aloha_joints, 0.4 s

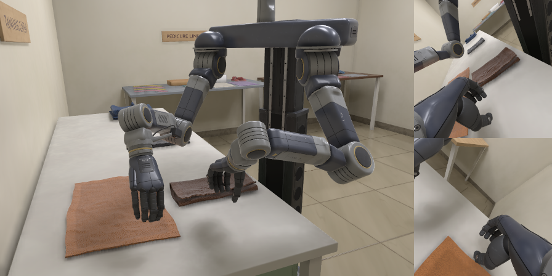R joints -9 50 -18 60 32 -81 -40, 587 27 902, 1 -11 -99, 42 90 -9, 36, tips 15 21 124, 21 72 125, 4 73 125, -12 72 121, -28 75 109. L joints 46 43 -64 90 86 -102 -79, 388 117 902, -5 -12 -99, 42 90 -13, 36, tips 15 -21 124, 21 -72 126, 4 -73 125, -13 -73 122, -28 -75 109. Torso joints 599. Base. Camera 1031 611 1301, -71 -64 -28, -66 75 -3
[0.807, 0.745, -1.125, 1.565, 1.494, -1.782, -1.377, 0.38, 0.015, -0.021, 0.124, 0.021, -0.072, 0.126, 0.004, -0.073, 0.125, -0.013, -0.073, 0.122, -0.028, -0.075, 0.109, -0.151, 0.869, -0.316, 1.045, 0.565, -1.416, -0.690, 0.38, 0.015, 0.021, 0.124, 0.021, 0.072, 0.125, 0.004, 0.073, 0.125, -0.012, 0.072, 0.121, -0.028, 0.075, 0.109, 0.599, 0.000, 0.000, 0.000]

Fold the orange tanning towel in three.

[0.777, 0.759, -1.115, 1.541, 1.498, -1.771, -1.375, 0.38, 0.015, -0.021, 0.124, 0.021, -0.072, 0.126, 0.004, -0.072, 0.125, -0.013, -0.073, 0.122, -0.028, -0.075, 0.109, -0.142, 0.880, -0.312, 1.026, 0.571, -1.414, -0.707, 0.38, 0.015, 0.021, 0.124, 0.021, 0.072, 0.125, 0.004, 0.073, 0.125, -0.012, 0.073, 0.121, -0.028, 0.075, 0.109, 0.599, 0.000, 0.000, 0.000]
